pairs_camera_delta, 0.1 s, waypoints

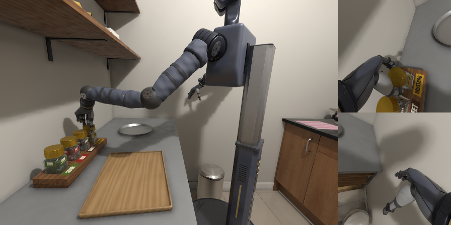R 231 -129 1392, -3 98 22, -78 -16 61, 96, tips 15 -12 123, 21 106 124, 4 106 125, -13 107 122, -28 104 102. L -440 79 830, -2 98 22, 70 17 -69, 62, tips 15 -7 124, 24 -84 125, 6 -83 125, -10 -41 56, -22 -40 51. Base. Camera 395, 2 -98 -22

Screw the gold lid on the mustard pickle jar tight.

R: position x=+1 y=-1 z=+0 rotation rx=+0.1 ry=+0.1 rz=-0.1 | L: position x=+0 y=+0 z=+1 rotation rx=+0.9 ry=-35.5 rz=-8.0 grip=+5 thumb thumb_x=+0 thumb_y=+2 thumb_z=+0 index index_x=+0 index_y=-2 index_z=+0 middle middle_x=+0 middle_y=-3 middle_z=+0 ring ring_x=+0 ring_y=+1 ring_z=+6 little little_x=+1 little_y=+1 little_z=+5 | base forward=+0 left=+0 turn_left=+0.0
